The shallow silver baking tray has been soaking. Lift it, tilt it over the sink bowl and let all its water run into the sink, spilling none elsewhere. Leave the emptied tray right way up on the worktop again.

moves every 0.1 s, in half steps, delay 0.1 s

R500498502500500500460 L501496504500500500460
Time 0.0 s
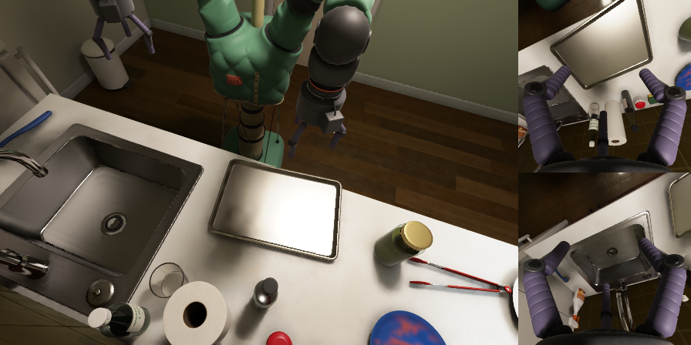C559 R423601402500600500598500479102e424525488 L532613341500600500598500479102e552546427

R507502496498500500460 L506500501500496500460
R520510487498500500460 L516506499500492502460
R537520473496500499500 L529518494499486504500
R553532460494500499500 L543528489499480504460
R564544447492500500460 L554538486499472506460
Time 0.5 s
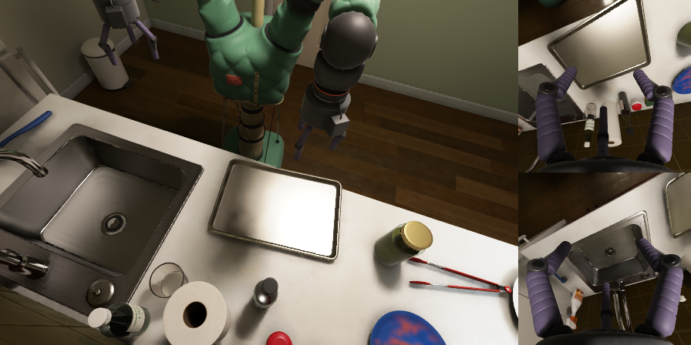C559 R426604398500600499598499479093e425525486 L535615341499600500599501484080e553547427

R575556439492500500460 L560544485499466506464
R576562436489500498468 L564550484498464509500
R579568438489498498500 L564556482498464509500
R575570441489498498500 L562558482498464509500
R573574441487498499500 L558560485497462507500
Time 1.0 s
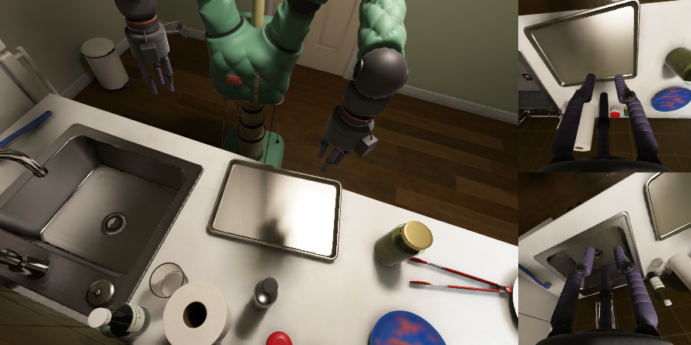C559 R443618385501600492598498479034e430530474 L548626336493600498599507510034e561551425

R569578442487500497500 L556564486497462507500
R568582444487500497500 L554568486499462506500
R564584447489500498500 L552570487500464508500
R562588448489500498500 L550570487498464509500
R559592452489500498500 L546574488498464509500
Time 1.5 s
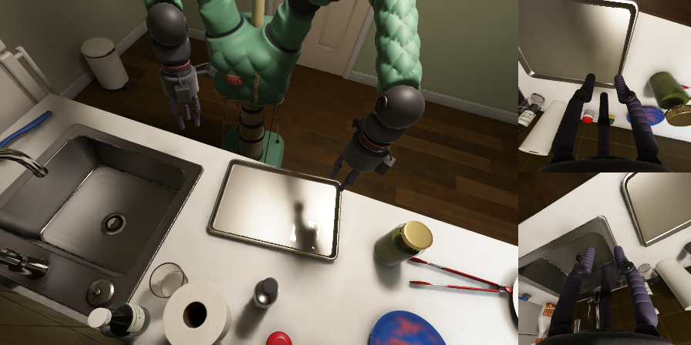C559 R459636372502599485598495480034e437538461 L561642333488599495592513538034e568558422

R556594455487500499500 L545576488497462507500
R552598456487500499500 L543580489497462507500
R550602458487498499500 L541582489497462507500
R543594462489498498500 L535578492499466506500
R536582470489498498500 L529568494499472506500
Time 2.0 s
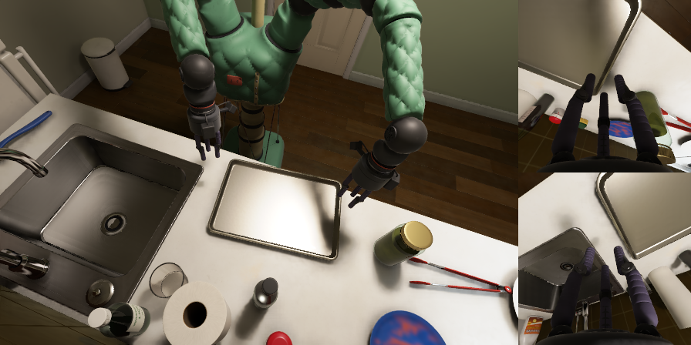C559 R471658361503597477598493481034e445551448 L571660330484598490576519562034e574568419

R526562478491500498500 L522550497499478504500
R516544488 L512532499498484502500
R507524494496500499500 L506516501
L502506502498496500500
hold
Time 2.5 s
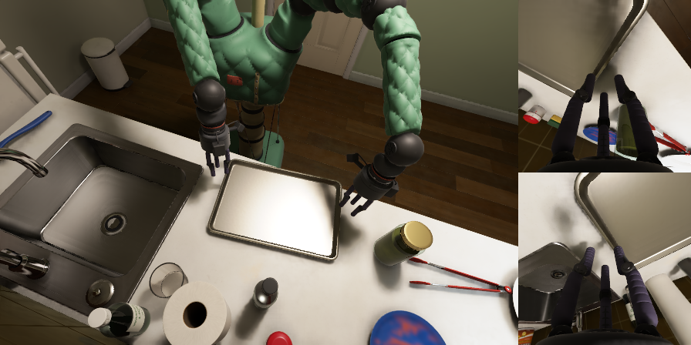C559 R476670357504596473598491481034e449560441 L575670328483598487566521572034e577574417

hold
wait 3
R499496504 L497492505
R497494505 L495490505
hold
L497494505
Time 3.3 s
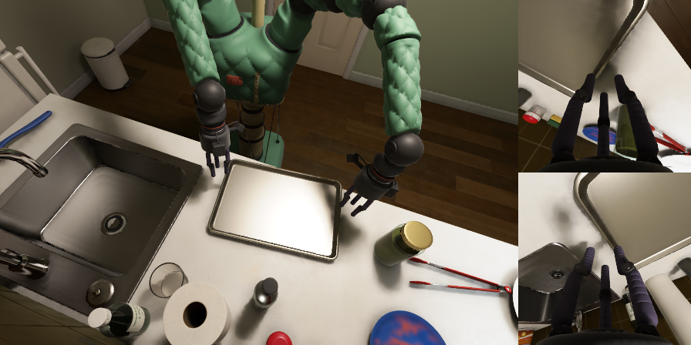C559 R476670357504596473598491481034e449560441 L575670329483598487566521572034e577574417

hold
hold
R501518496 L496518499
R503542487 L492542493
R504560483 L488562490
R504562481500500500479 L486564491500500500478
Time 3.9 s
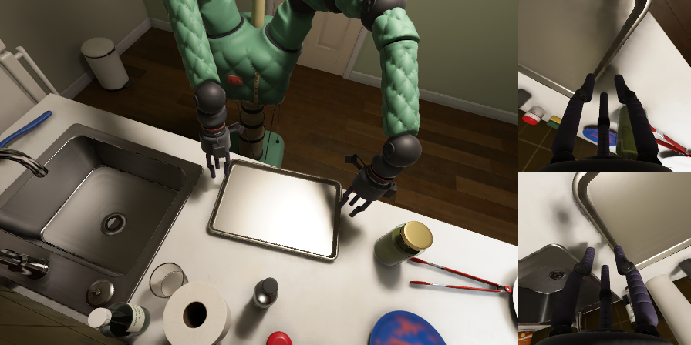C559 R477673356504596473598491482034e449563440 L575673328483598487566521572034e577577416

R503550487 L485550495
R503536493500500500466 L488534501500500500466
R502518498 L492516502
L495506503
hold
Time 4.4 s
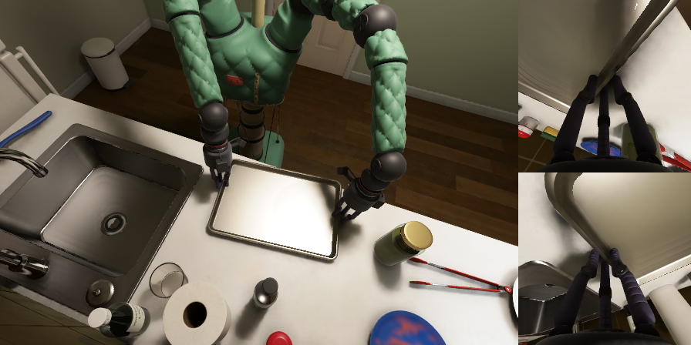C559 R478684353504596473598491481019e451572435 L572684326483598487566521572020e575585413

hold
hold
R497500503500498500500 L500494502499502496500
R495488503503498495500 L497464503500502490500
R486474501504498489500 L486428501502502483500
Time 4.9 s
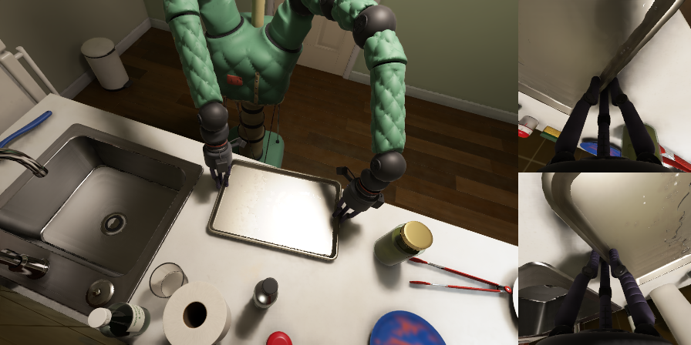C559 R478684353505596473597489480018e451572435 L572684326482598487565521573018e575585413

R450464495503496485500 L450408495502502481500
R403462486499496488500 L404412492501500485500
R336478479495494495500 L340446488496500491500
R283494472492494500500 L288476485491500496500
R244506470488494503500 L249498485489500498500
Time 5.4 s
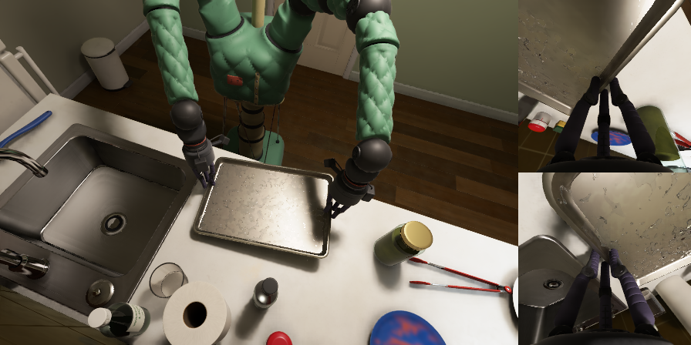C559 R464679350514596474596481481018e440570436 L557671324492599488566514573017e565575413

R228510473489496505500 L233504489490500500500
R229510486489496505500 L235504496490500500500
R244512499489496505500 L250506510492500500500
R288516514492496502500 L294506521495500497500
R341520522496498501500 L344502526499502494500
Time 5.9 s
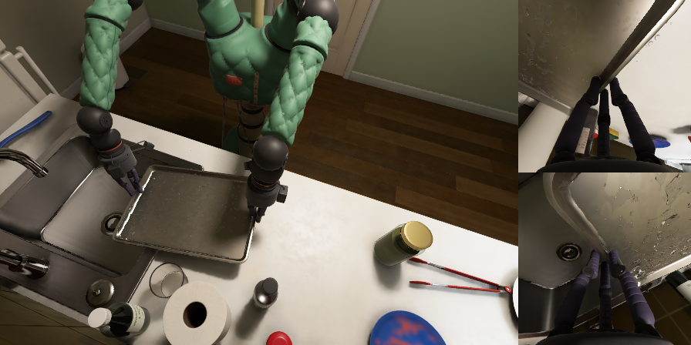C559 R406683343516594469597479485017e414584439 L501672321492598481564519574017e535580410

R406520521496498499500 L407494522498502490500
R454516514493500497500 L454486516494504491500
R485514507489500494500 L484476510492504490500
R497512505484500493500 L491468506487504488500
R497514503481500490500 L487460505482504485500
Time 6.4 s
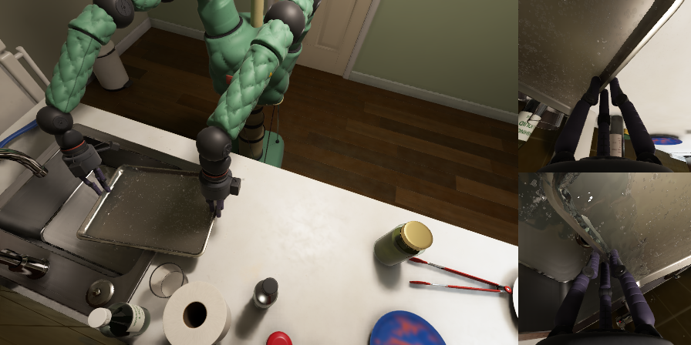C559 R384688346520592465595474485017e404596442 L478672324497597477566519573017e519584412

R495514503479502488500 L483452506480506482500
R494510501475504487500 L479440507477506480500
R492500502473504488500 L475428506475508481500
R490488500468506486500 L467414507469510482500
R485478499464510487500 L459402507467512481500
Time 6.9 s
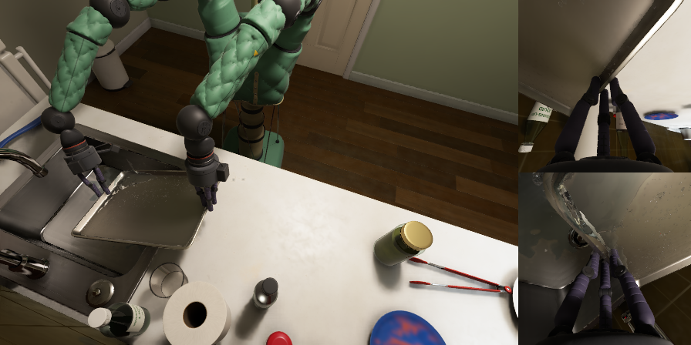C559 R382692346529582451591461488017e399598446 L473662325508592462570522568017e515576417

R481472498461512488500 L452396506463514481500e466456532
R477470499461514488500 L448398507464516483500e470458533
R479472496463514492500 L450410505464516485500e471470529
R478474495468514493500 L453422502467516489500e475480524
R480478494471514496500 L459434501471516490500
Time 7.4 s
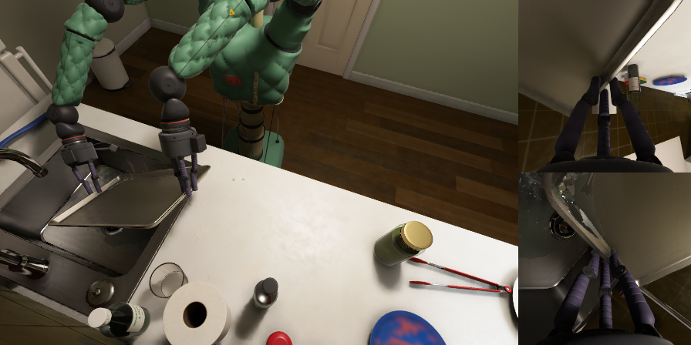C559 R378687345531562428585447492017e393598452 L461641325513578439579529554017e510564425

R483480496475514497500e492514508 L466446501476514491500
R489486498484510500500 L480462502482510494500
R496490501490504502500 L492478502
hold
R502496502498500502500
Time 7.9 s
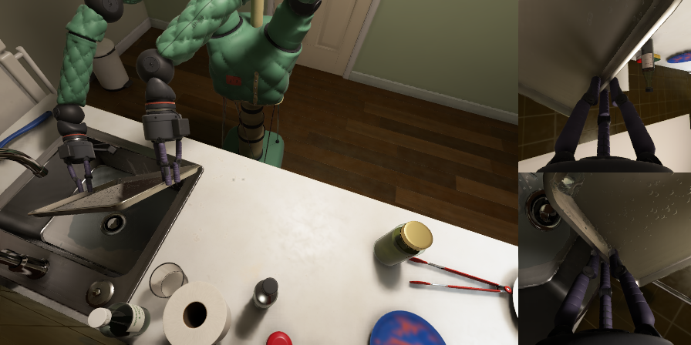C559 R374684343527548416582443493017e392599454 L454631325510566426585533541017e507561429

hold
L505494503
R501494504
hold
hold
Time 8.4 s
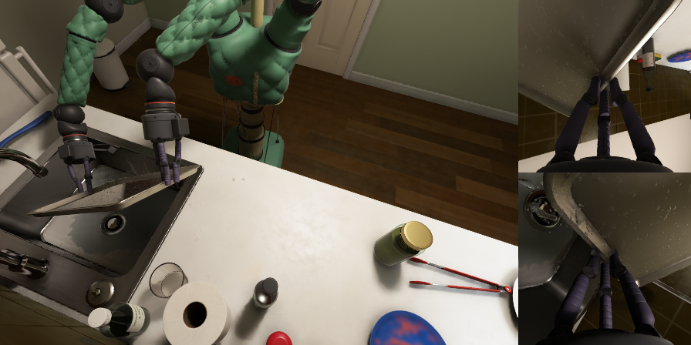C559 R374684343527547416581442493017e392600454 L454631325510566426585533541017e507561429

hold
hold
hold
hold
hold
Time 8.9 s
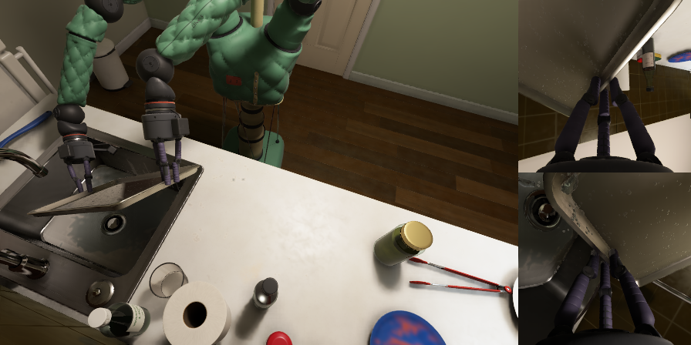C559 R374684343527547416581442493017e392600454 L454631325510566426585533541017e507561429

hold
hold
R510500506510494506500 L521514504508494500500
R518506508520488508500 L538534504519490502500
R527512511529484512500 L554558503530484506500
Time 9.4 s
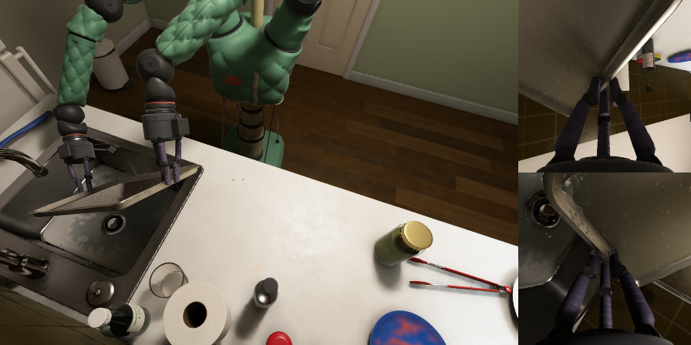C559 R374684343527549417582443493017e392599454 L454632325510567427585533542017e507561428

R531516510534482513500 L564572500534482507500
R531518510538482516500 L566584500537482510500
R529516510539482518500 L564590500539484512500
R524510509539484520500 L559590499540486514500
R520500508537486521500 L555588500538488516500
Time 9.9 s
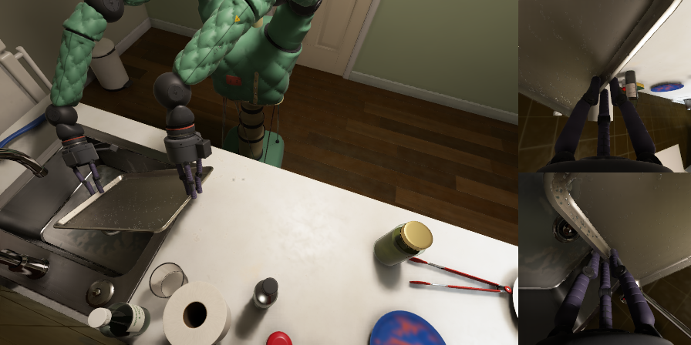C559 R380689345532571437587452490017e395597449 L466648325512585448576526560017e512567422

R517486504534488523500 L549578500534492517500
R513472505532490524500 L543566499532494517500
R513462505528492525500 L535550501528496516500
R513456505526494523500 L531540501524498517500
R522456505519496520500 L535532503518500515500
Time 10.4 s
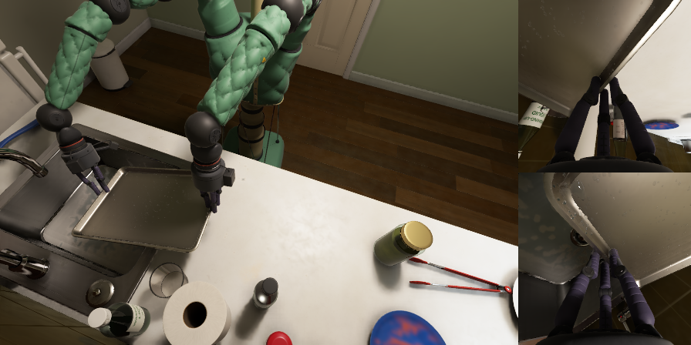C559 R384687346523589460594469486017e402594443 L476666324501596474567519572017e518580413

R532458505516496519500 L543526501513500513500
R548462506512498516500 L555522500511502512500
R561464507510498516500 L567518500508502510500
R575468508505500515500 L580516499505504511500
R586474510503500512500 L588516499502504508500
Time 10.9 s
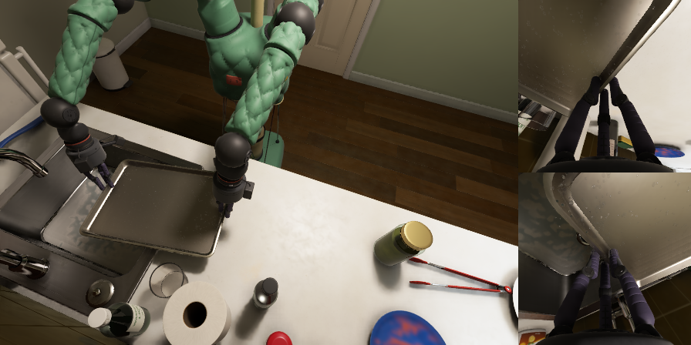C559 R391679347511595472597484484017e409584441 L486673324489598485564519574017e527584410

R596482510502500508500 L598510499499504506500
R605488510501500506500 L604506498500504502500
R611492511501500504500 L610500496500504500500
R615494510500500502500 L614498498500504498500
R619494511500500502500 L618496497497504497500
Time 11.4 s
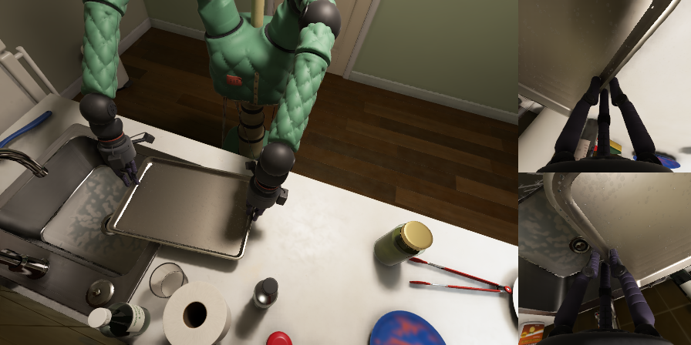C559 R412676348505596473598490481017e418573441 L507676323482598487565521573017e541582409

R621494510500500502500 L620494498497506497500
R621494510500502502500 L620494496
R619496511 L618494497
R615498512502502500500 L614494498499504496500
R611496511 L608494497497506497500
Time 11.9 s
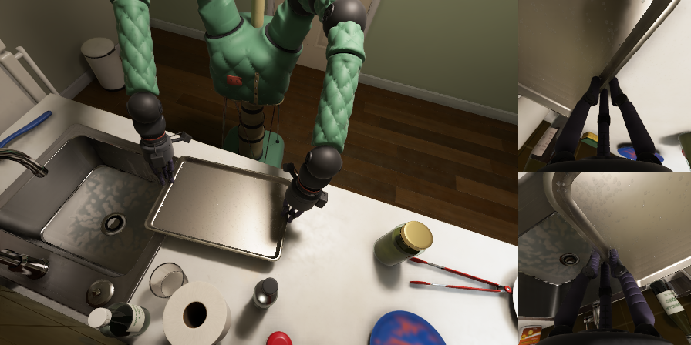C559 R439676350503596472597491478017e430567440 L532676323482598488567522571017e556580410

R603496510 L602494498
R594496510500500500500 L594496498497504497500
R584498510 L582496499497504497500
R572500509500500502500 L571498499
R557506508 L557504500
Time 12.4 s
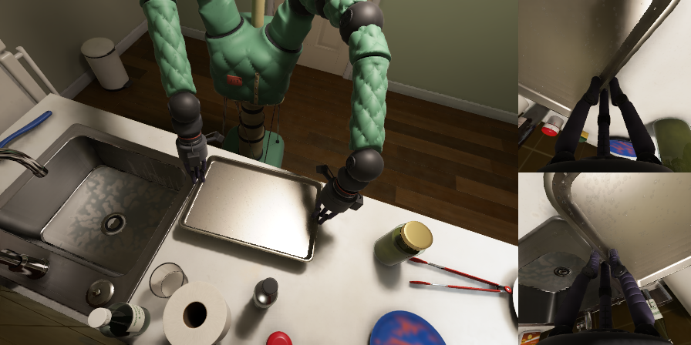C559 R462676352503596472597490476017e442566438 L555676322481598488569522569017e566583411

R543514509 L543510501499504496500
R526520507 L527518502
R513524505 L515520503
R505524505500498500500 L507520503
R499522506 L503518503
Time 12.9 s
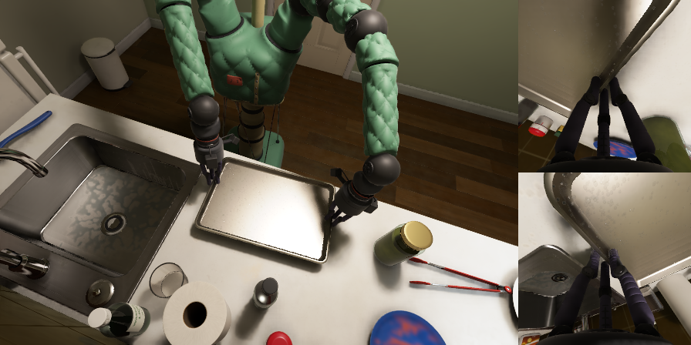C559 R472680353503596472596490475017e447568437 L564680322481598489569521569017e570587411

R497516505 L501514504
R497510503 L500508502
hold
hold
L498498502
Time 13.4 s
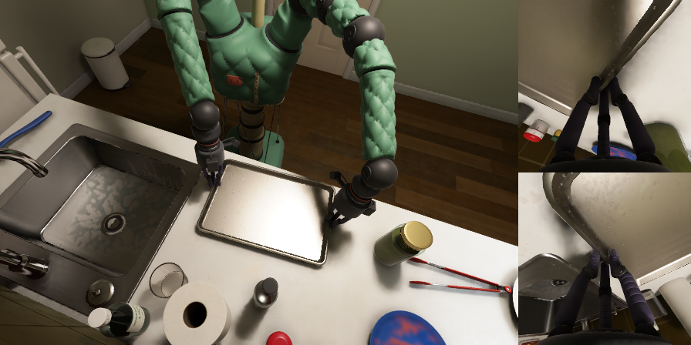C559 R472683353504596473596489475017e447570436 L564684322482598489569521569017e570590410

R497500505
hold
R497502505501498504517 L498500502496502499517
hold
hold
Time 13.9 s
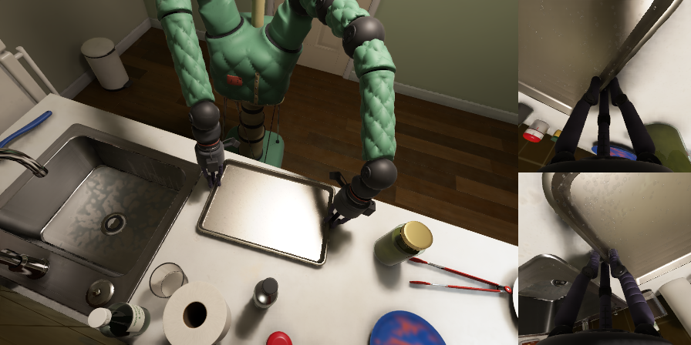C559 R472683353504596473596489475017e448571436 L564684322482598489569521569017e570590410

hold
hold
R499500504 L499498504
R499498504 L499496504
R497486507 L503484505
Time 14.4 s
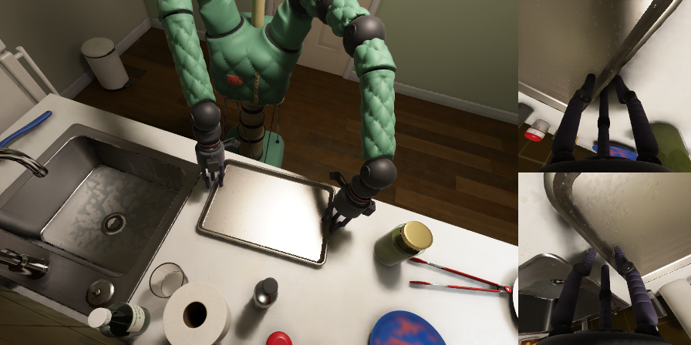C559 R472684353502596473597491476034e448571435 L564684322482598488570521568034e570590410

R495468513 L508466507
R492440520 L514438509
R494418528 L515414513
R494400530 L518398515
R495396532 L518394517
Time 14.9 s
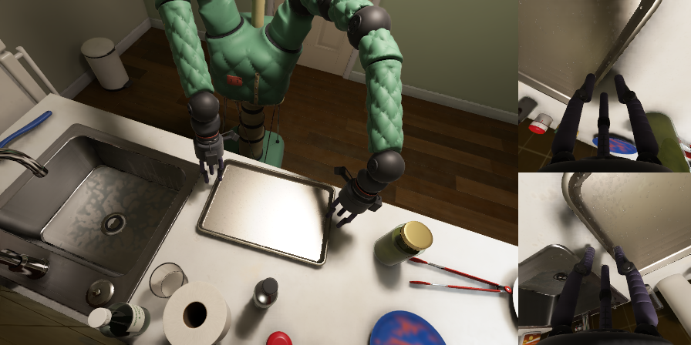C559 R471676356502596473597491476034e447564439 L567676322482598488570522568034e571583412

R496408528 L515406513
R496430521 L511426512
R499458513 L504456507
L501478504
R499494504
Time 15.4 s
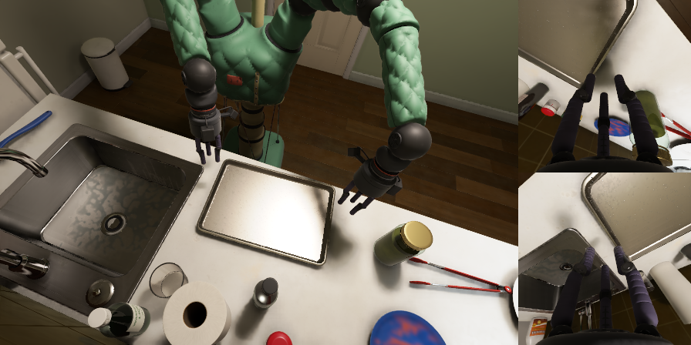C559 R470658361502596473597491476034e445552447 L570658325482598487570522568034e573572416

hold
hold
hold
hold
hold
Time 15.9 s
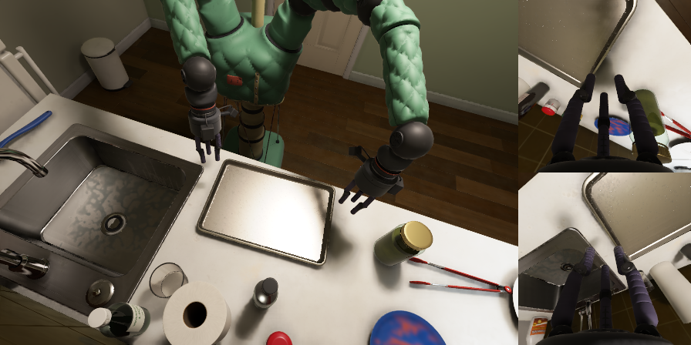C559 R470658361502596473597491476034e445551448 L570657325482598488570521568034e573572416

hold
hold
hold
hold
hold
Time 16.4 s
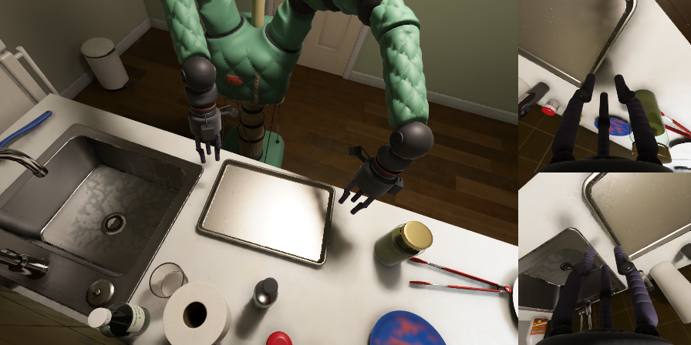C559 R470658361502596473597491476034e445551448 L570657325482598488570521568034e573572416

hold
hold
hold
hold
hold
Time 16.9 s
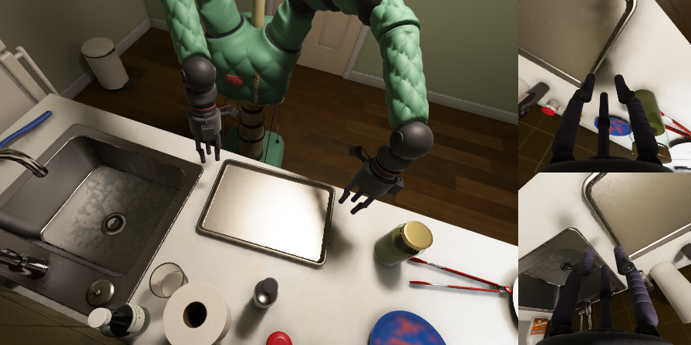C559 R470658361502596473597491476034e445551448 L570657325482598488570521568034e573572416

hold
hold
hold
hold
hold
